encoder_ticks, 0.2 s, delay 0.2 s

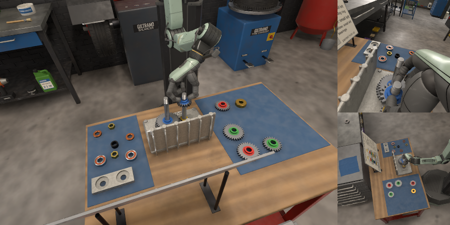R joints -36 0 118 -41 -101 97, 518 140 158, 37 17 -91, 38 -92 -1, 14, tips 23 32 130, 24 77 131, 8 54 76, -14 51 68. Torso joints 708. Base. Camera 1082 241 666, -68 -20 -70, -23 97 -6
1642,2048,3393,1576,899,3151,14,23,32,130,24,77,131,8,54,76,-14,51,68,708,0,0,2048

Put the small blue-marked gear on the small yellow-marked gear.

1637,2030,3312,1579,960,3237,0,23,45,123,26,62,124,8,53,76,-14,51,68,708,0,0,2048
